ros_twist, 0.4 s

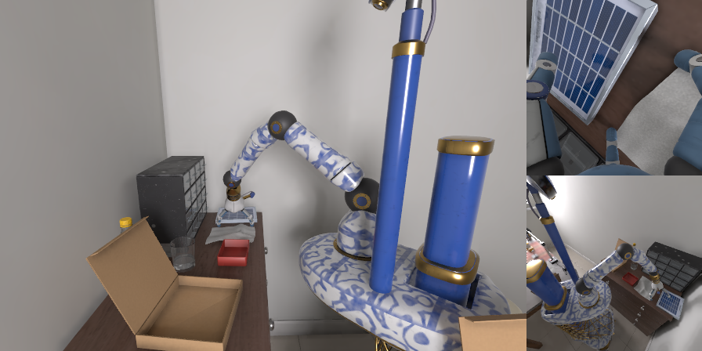R 643 9 26, 33 -34 -88, -62 63 -47, 142, tips 0 -82 147, 74 38 138, -74 37 139. Camera -245 762 512, 67 -71 -23, -73 -69 0

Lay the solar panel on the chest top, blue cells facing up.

twist: {linear: {x: -0.007, y: 0.010, z: 0.015}, angular: {x: 0.17, y: 0.15, z: 0.00}}
gripper: {position: 0.142}
thumb: {thumb_x: 0.000, thumb_y: 0.002, thumb_z: 0.000}
index: {index_x: -0.036, index_y: -0.003, index_z: 0.021}
middle: {middle_x: 0.040, middle_y: -0.005, middle_z: 0.019}
